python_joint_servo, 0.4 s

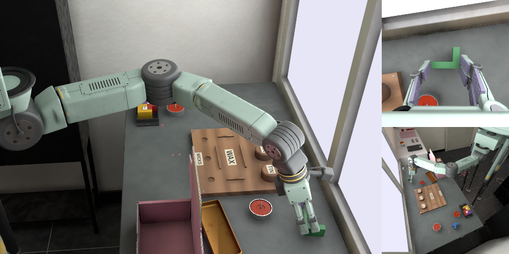R joints -3 93 92 73 100 74 -44, 814 -389 812, 31 -17 -94, -48 -88 0, 62. Torso joints 606. Base. Camera 237 -954 1672, 33 72 -61, 91 -42 0
arm.servo_j([-0.045, 1.631, 1.601, 1.282, 1.752, 1.295, -0.774])
arm.gripper.move(0.062)
torso.move(0.606)
base.move(0.000, 0.000, 0.000)

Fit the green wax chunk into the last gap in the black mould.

arm.servo_j([-0.205, 1.697, 1.550, 1.514, 1.753, 1.417, -1.056])
arm.gripper.move(0.055)
torso.move(0.607)
